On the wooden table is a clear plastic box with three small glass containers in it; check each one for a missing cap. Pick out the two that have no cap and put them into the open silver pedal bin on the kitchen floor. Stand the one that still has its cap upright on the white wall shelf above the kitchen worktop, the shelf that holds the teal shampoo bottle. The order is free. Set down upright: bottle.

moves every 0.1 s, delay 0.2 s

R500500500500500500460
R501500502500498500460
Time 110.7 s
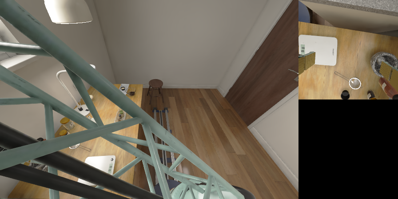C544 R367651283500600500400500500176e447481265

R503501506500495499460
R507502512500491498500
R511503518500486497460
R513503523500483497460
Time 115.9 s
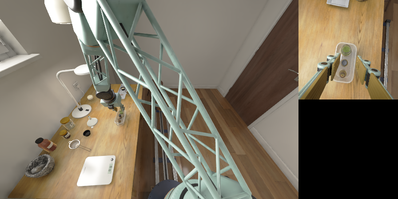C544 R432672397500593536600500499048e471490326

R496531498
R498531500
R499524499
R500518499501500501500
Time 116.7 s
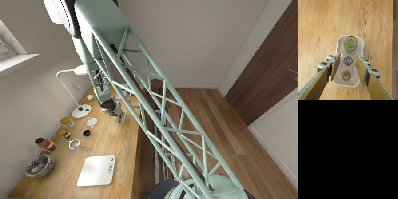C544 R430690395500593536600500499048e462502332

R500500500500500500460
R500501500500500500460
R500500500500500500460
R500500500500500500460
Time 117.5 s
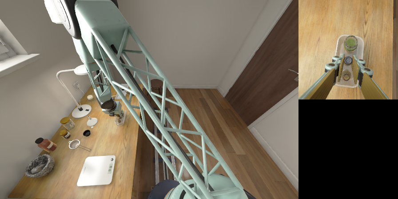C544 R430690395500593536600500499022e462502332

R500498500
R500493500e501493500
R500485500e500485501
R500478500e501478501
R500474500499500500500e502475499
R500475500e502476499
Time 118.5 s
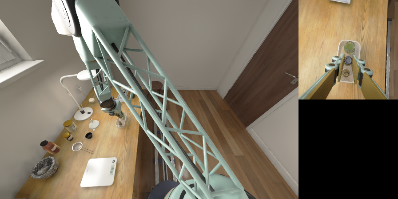C544 R430688395500593536600500499022e463500332

R500478500e499478500
R500480500e499480500
R500485500e497484502
R500493500e497492502
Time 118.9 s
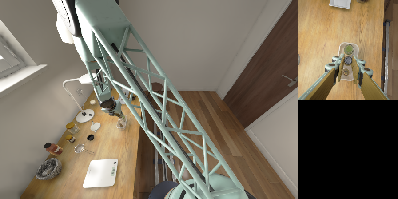C544 R430688395500593536600500499022e463500332

hold
hold
hold
hold
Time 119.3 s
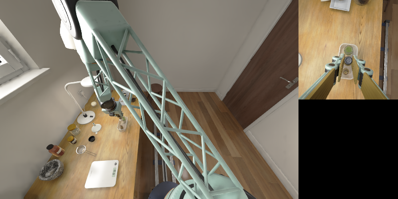C544 R430690395500593536600500499022e462503332

hold
R501491500
R504482501
R512471502
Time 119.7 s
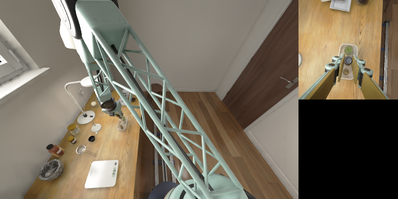C544 R430690395500593536600500499022e463501332

R519463505
R529459505
R534458507500501499500
R536459507
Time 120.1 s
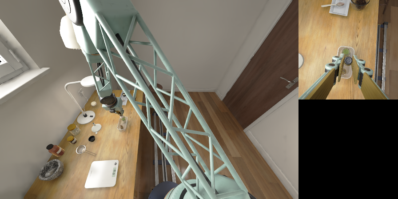C544 R436676397500593536600501499022e473489328

R536460507500502499500
R536459508
R536459508
R535459508
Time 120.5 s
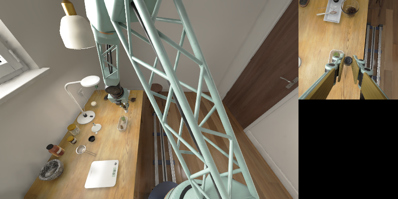C544 R451658400499593536600501498022e490476322

R536459508
R536459507499501498500
R536459507
R535458508500502499500
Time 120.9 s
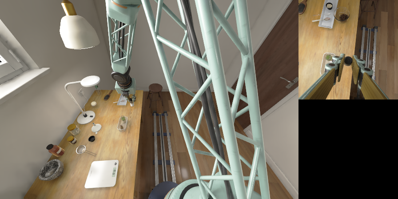C544 R466640403500593536600501497022e506464314

R535458509
R535459508
R535459508500501498500
R535460508
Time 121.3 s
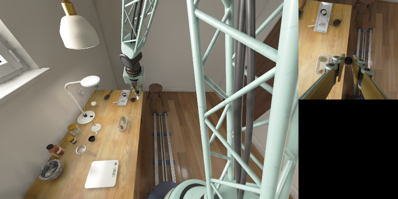C544 R481622406500593536600502496022e520456304

R532462508
R524472506
R515482504
R507492502
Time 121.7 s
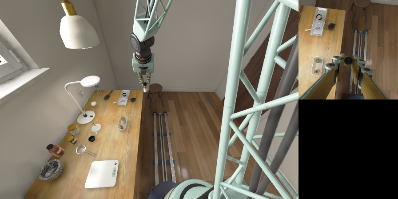C544 R495605409500593536600501496022e530451295

hold
hold
R500500500500501500500
hold
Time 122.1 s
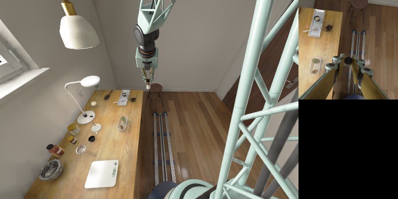C544 R498602410502593536600500495022e531450294

hold
hold
B500500504
B499500511
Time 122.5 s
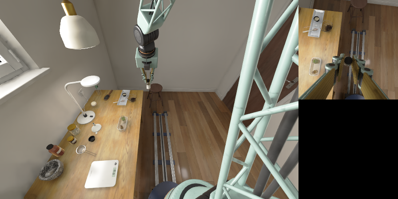C544 R498602410502593536600500494022e531450294

B498500520
B497500528
B496500535
B496500542
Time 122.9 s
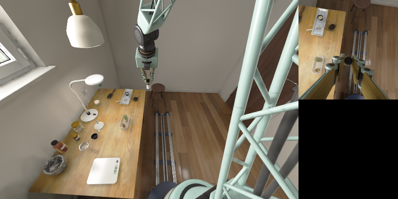C544 R498602410502593536600500494022e531450294

B495501549
B494501556
B493501562
B493502567
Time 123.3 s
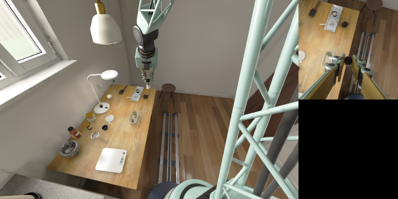C544 R498602410503593536600499494022e531450294

B492502572
R500500500 B491502575
B491503578
B492504580
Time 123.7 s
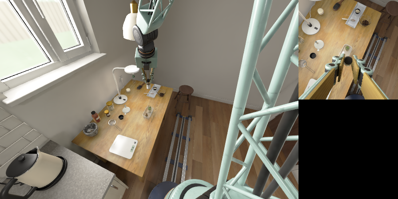C544 R498602410503593536600499494022e530450294

B492505582
B492505582
B491506583
B492507582
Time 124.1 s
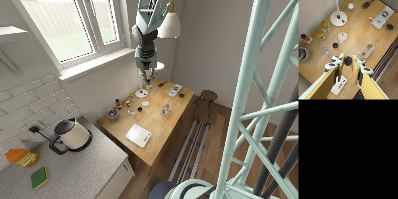C544 R498602410503593536600499494022e531450294

B493507580
B494506578
B494506574
B495506570
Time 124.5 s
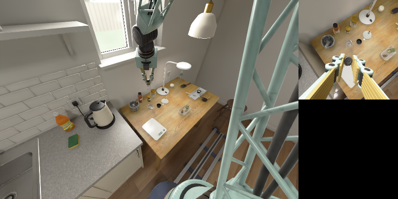C544 R498602410504593536600498494022e530450294

B496506566
B497506560
B497505554
B498504548
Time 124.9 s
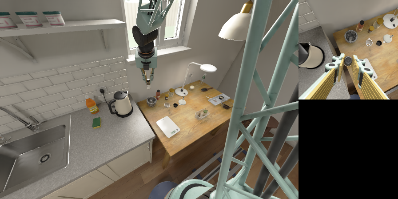C544 R498602410503593536600499494022e530450294

B499504541
B499503534
B499503526
B499502518
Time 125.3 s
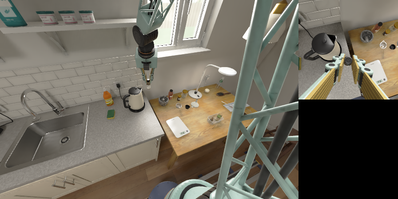C544 R498602410503593536600499494022e531450294

B499501510
hold
hold
hold
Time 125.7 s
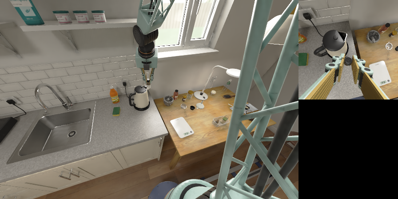C544 R498602410502593536600500494022e531450294

hold
hold
R504493502
R508484504500501500500
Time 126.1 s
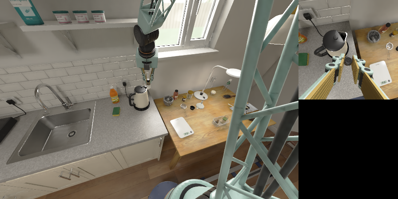C544 R498602410502593536600500494022e531450294

R515471507
R520461510500502500500
R524455511
R524452513500502499500
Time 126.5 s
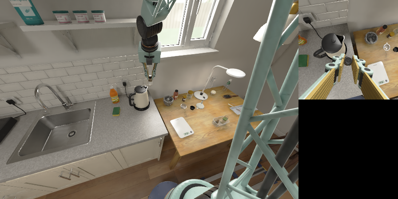C544 R504591413502593535600500493022e535448289

R523452513500502499500
R521451512501503499500
R519450511
R517450510501502499500
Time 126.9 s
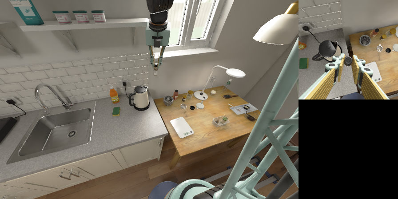C544 R514570418502594535600501490022e541446283

R516450510500503499500
R514449509
R511447508501502499500
R509447507501503499500
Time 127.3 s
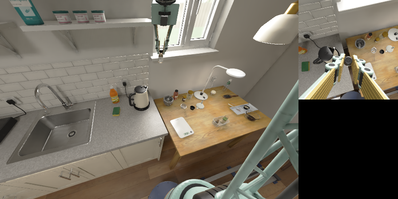C544 R521547422503594535599501488022e544445279

R507447506
R505447507500502499500
R503446506500502499500
R501447505500503499500
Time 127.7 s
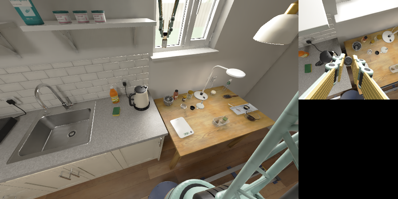C544 R524524424505594535599501485022e544445279

R499448505501503499500
R495447507501502499500
R486451511
R476458517
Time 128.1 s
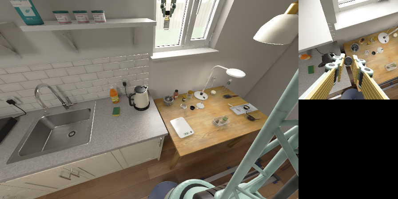C544 R524500426506593535598500482022e543446284

R464473523500498499500
R456486525500495500500
R451498526501494500500
R449505526501494500500
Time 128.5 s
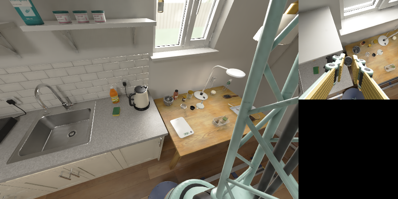C544 R511486434506594534599499485022e535452300

R449509527501494501500
R450510526501494501500
R453510524501494501500
R458511521501495501500
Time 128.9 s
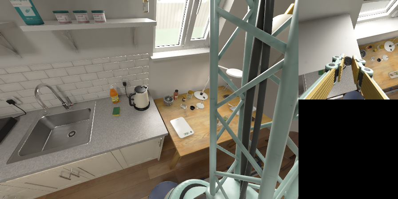C544 R489489445503594535600499493022e524461316

R472514515
R487515507501498501500
R496509501
hold
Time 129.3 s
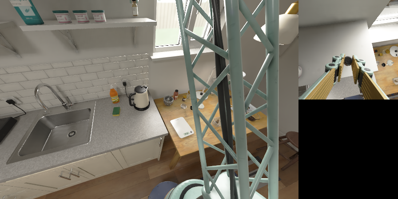C544 R477494451502594535600499498022e517467324

hold
hold
hold
R500502500
R500505500
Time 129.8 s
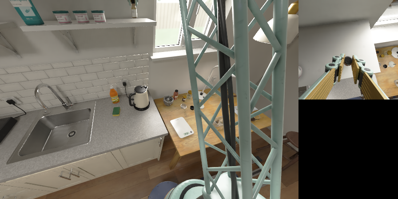C544 R477495451501593536600500499022e518466322

R500506500
R500505500
R500505500
R500506500
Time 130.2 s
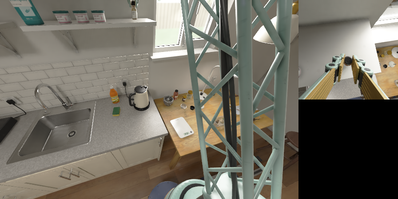C544 R477497451501593536600500499022e519465321

R500506500
R500506500
R500500500
hold
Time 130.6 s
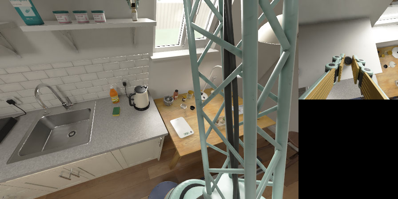C544 R477499451500593536600500499022e519464319

hold
hold
hold
hold
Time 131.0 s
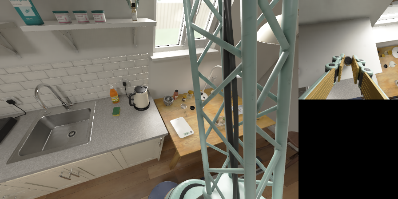C544 R477499451501593536600500499022e519464320

R500500501500500500526
hold
hold
hold
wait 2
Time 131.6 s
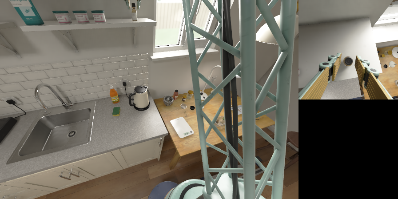C544 R477499451501593536600500499048e519464320

R500498499
R500491496
R502481492500501500500
R509470485
R520468480500502500500
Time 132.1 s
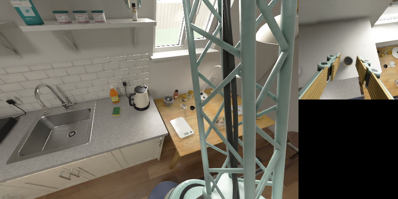C544 R477496450501593536600500498048e519464320

R537480479500505500500
R548493480499506500500
R554500482499506500500
R554500482499507500500
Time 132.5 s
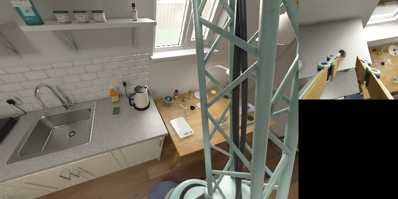C544 R489486442502593536600500493048e526458311

R552502481499507500500
R552507482499507499497
R551515484499507499497
R548522485499508499500
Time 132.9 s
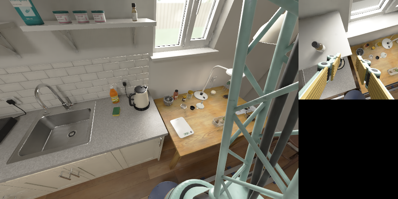C544 R512487434504593535599501484048e538450296

R544530489499508499500
R539536491499507499500
R536541492499507499500
R534543493499507499500
